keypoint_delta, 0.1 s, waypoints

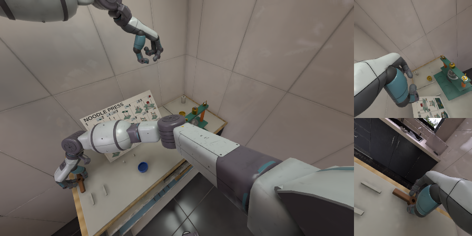R -525 686 211, 1 100 1, -76 1 -65, 29, tips 22 34 154, 34 86 155, 9 80 155. L -121 214 569, -1 100 0, -69 -1 -72, 11, tips 24 -36 133, 26 -81 135, 9 -55 93. Base. Head -15 46. Camera 1539, 0 72 70, 100 0 0

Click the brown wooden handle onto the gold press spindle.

R500501500486500489512499512t501511497i499491498m500496498 L500500500503501504497501497t500500500i500500500m500500500 B500500500 E501500
